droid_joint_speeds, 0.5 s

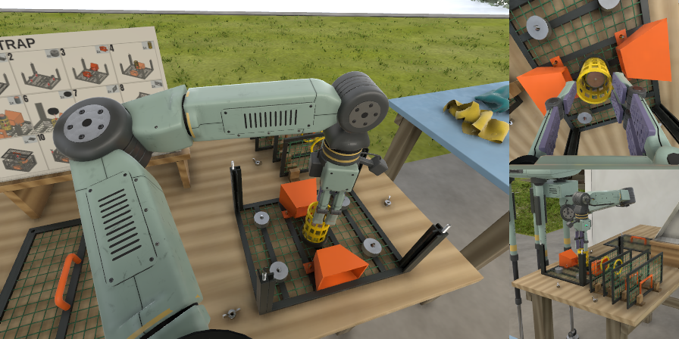R joints -13 105 75 122 69 94 9, 467 -302 127, 0 0 -100, -86 50 0, 50. Torso joints 615. Base. Head -24 44. Camera 231 -33 549, 66 -29 -69, -41 -91 0

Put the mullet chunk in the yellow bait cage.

[-0.04, 0.10, -0.01, 0.12, -0.10, -0.09, -0.59, 0.72, 0.000, 0.000, 0.000, 0.000, 0.00, 0.00]
